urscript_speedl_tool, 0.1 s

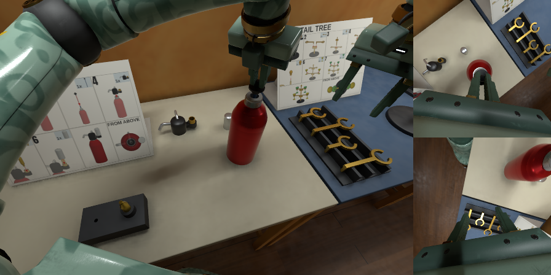R 294 227 280, 0 100 -1, -72 1 70, 58. L 115 227 354, 19 94 28, 82 0 -57, 11. Base. Camera 1394, 0 77 64, 100 0 0

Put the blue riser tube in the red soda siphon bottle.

speedl(in_tool([0.000, 0.000, 0.000, 0.00, 0.00, 0.00]), a=5) # right
rq_move(120) # right
speedl(in_tool([0.000, -0.005, 0.021, 0.00, 0.00, 0.00]), a=5) # left
rq_move(255) # left
set_base([0.000, 0.000, 0.00])
